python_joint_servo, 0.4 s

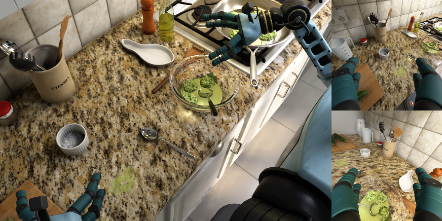R joints -8 25 14 141 -118 70 -123, 452 -177 245, 69 61 -39, 71 -68 20, 112, tips 19 -66 131, 19 66 131, -19 66 131, -19 -66 131. L joints -34 43 65 131 -78 77 -121, 381 381 292, 71 -48 -52, -56 -83 -1, 112, tips 19 66 131, 19 -66 131, -19 -66 131, -19 66 131. Torso joints 816. Camera 119 394 825, 38 -43 -82, -75 -66 0
right.servo_j([-0.144, 0.432, 0.243, 2.464, -2.053, 1.217, -2.145])
right.gripper.move(0.112)
right.move_thumb(0.019, -0.066, 0.131)
right.move_index(0.019, 0.066, 0.131)
right.move_middle(-0.019, 0.066, 0.131)
right.move_ring(-0.019, -0.066, 0.131)
left.servo_j([-0.593, 0.746, 1.128, 2.283, -1.362, 1.341, -2.113])
left.gripper.move(0.112)
left.move_thumb(0.019, 0.066, 0.131)
left.move_index(0.019, -0.066, 0.131)
left.move_middle(-0.019, -0.066, 0.131)
left.move_ring(-0.019, 0.066, 0.131)
torso.move(0.816)

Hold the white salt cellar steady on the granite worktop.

right.servo_j([-0.071, 0.435, 0.130, 2.467, -2.182, 1.241, -2.025])
right.gripper.move(0.093)
right.move_thumb(0.019, -0.054, 0.131)
right.move_index(0.019, 0.054, 0.131)
right.move_middle(-0.019, 0.054, 0.131)
right.move_ring(-0.019, -0.054, 0.131)
left.servo_j([-0.585, 0.768, 1.051, 2.259, -1.388, 1.293, -2.139])
left.gripper.move(0.104)
left.move_thumb(0.019, 0.059, 0.133)
left.move_index(0.019, -0.056, 0.134)
left.move_middle(-0.019, -0.056, 0.134)
left.move_ring(-0.019, 0.056, 0.134)
